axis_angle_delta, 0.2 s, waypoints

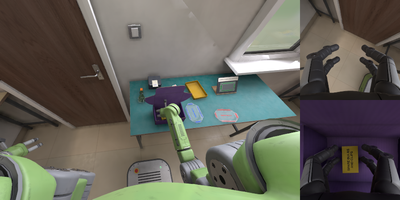R 496 -165 27, 44 2 -90, 3 -100 -1, 58, tips 18 -37 146, 18 37 147, -18 37 147, -18 -37 146. L 313 644 164, 52 24 -82, 43 -90 0, 55, tips 18 36 146, 18 -35 146, -18 -35 146, -18 35 146. Base. Camera 103 -7 810, 56 -7 -83, -12 -99 0

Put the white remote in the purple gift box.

right position: 0.0 0.0 1.4; gripper: 5.8; thumb: 0.0 0.0 0.0; index: 0.0 0.0 0.0; middle: 0.0 0.0 0.0; ring: 0.0 0.0 0.0
left position: 0.0 0.0 0.0; rotation: 0.70 -0.72 -0.01 0.1; gripper: 5.5; thumb: 0.0 0.0 0.0; index: 0.0 0.0 0.0; middle: 0.0 0.0 0.0; ring: 0.0 0.0 0.0
base: 0.0 0.0 0.0
